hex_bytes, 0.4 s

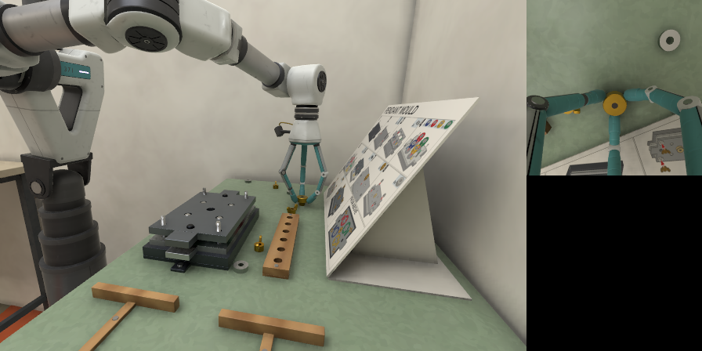R 108 223 658, 0 100 0, 93 0 37, 27, tips 0 -19 200, 18 10 200, -18 11 200. Base. Camera 1066, 0 24 97, 100 -2 0

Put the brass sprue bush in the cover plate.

8048027F8800800800F1280086B7CE7747AE7BE88C7A57C1800800800
